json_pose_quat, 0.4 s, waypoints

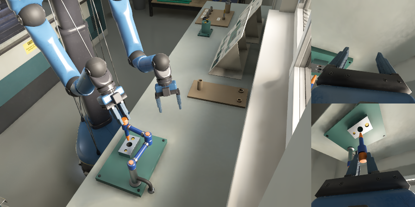R 642 -133 200, 48 7 -87, -15 99 0, 24. L 618 120 88, 34 -7 -94, 57 80 15, 82. Base. Camera 1276 -403 886, -61 41 -67, 60 79 -6
{"right": {"position": [0.642, -0.133, 0.200], "rotation": [0.253, -0.074, 0.965, 0.018], "gripper": 0.024}, "left": {"position": [0.618, 0.120, 0.088], "rotation": [0.172, 0.312, 0.934, 0.022], "gripper": 0.082}, "base": [0.000, 0.000, 0.000]}

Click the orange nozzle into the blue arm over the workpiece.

{"right": {"rotation": [0.252, -0.074, 0.965, 0.017], "gripper": 0.054}}
